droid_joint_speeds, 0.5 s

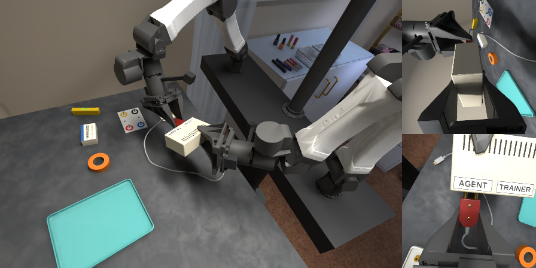R joints 23 40 74 62 58 86, 421 -7 139, -16 50 -85, 89 45 10, 29. L joints 22 5 159 -61 73 76, 380 72 163, 75 -62 -22, -5 28 -96, 40. Camera 569 392 601, -33 -56 -76, -92 37 13

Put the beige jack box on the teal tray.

[0.05, -0.01, 0.00, -0.01, 0.00, 0.04, 0.67, 0.01, 0.01, 0.00, -0.01, 0.00, 0.01, 0.53]
